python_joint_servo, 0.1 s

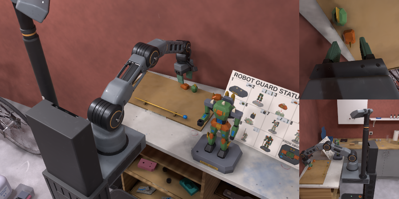R joints 1 59 58 -10 67 -72, 652 -40 69, -6 -16 -99, -96 26 2, 54. Torso joints 580. Base. Camera -615 -714 1121, 62 45 -64, 56 -83 -4
arm.servo_j([0.018, 1.032, 1.007, -0.173, 1.166, -1.249])
arm.gripper.move(0.054)
torso.move(0.580)
base.move(0.000, 0.000, 0.000)

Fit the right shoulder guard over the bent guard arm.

arm.servo_j([0.017, 1.038, 1.011, -0.178, 1.153, -1.244])
